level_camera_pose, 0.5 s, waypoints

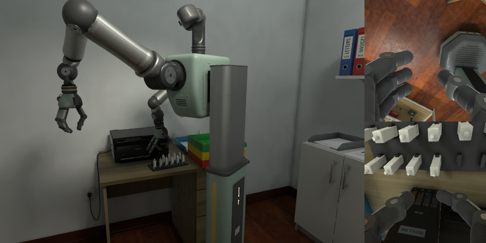R -128 460 1475, 12 97 23, -88 21 -42, 27, tips 0 -23 145, 23 102 129, 0 22 146, -23 102 129. L -467 212 963, 1 100 0, 63 0 78, 31, tips 0 25 145, 23 -23 146, 0 -24 147, -23 -23 146. Base. Camera 582, 0 19 98, 100 1 0
R468615619512597523412521458027t500500500i500500500m500500500r500500500 L383553491501600500563500578031t500500500i500500500m500500500r500500500 B500500500

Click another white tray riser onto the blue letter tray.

R467617617511597522412520458027 L383553491501600500563500578030
